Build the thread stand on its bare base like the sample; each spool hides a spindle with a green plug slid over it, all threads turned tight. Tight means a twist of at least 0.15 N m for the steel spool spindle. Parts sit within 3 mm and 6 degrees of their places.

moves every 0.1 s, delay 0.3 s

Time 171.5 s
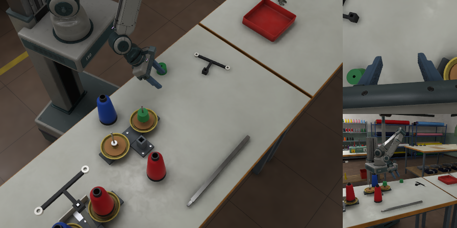C560 R495794463561579494492499400063e476680520

R490516531500475502500e510516503
R493511520500483501500e507511503
R496507512500490500500
hold
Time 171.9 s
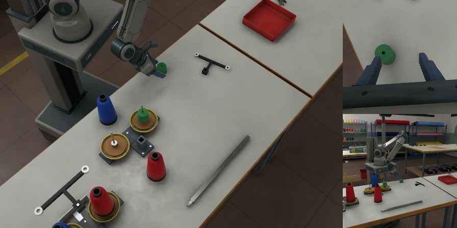C560 R492803482553581526545499411067e483689520

hold
hold
R503504501501500501500
R506509504
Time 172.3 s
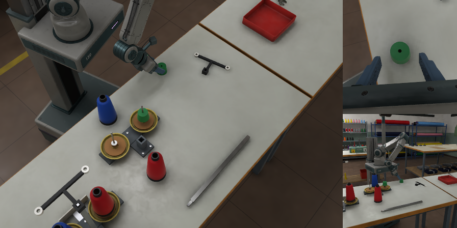C560 R490806488548581534559499419067e485692520

R510515507
R512518509
R511516507
R507511505
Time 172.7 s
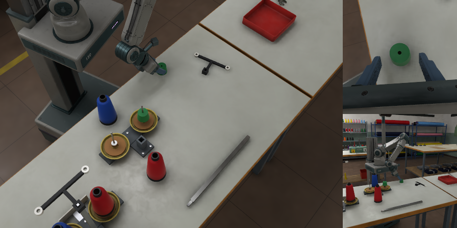C560 R492808489547581535559501419067e485693521

R503505502
hold
hold
R500500500500500500460
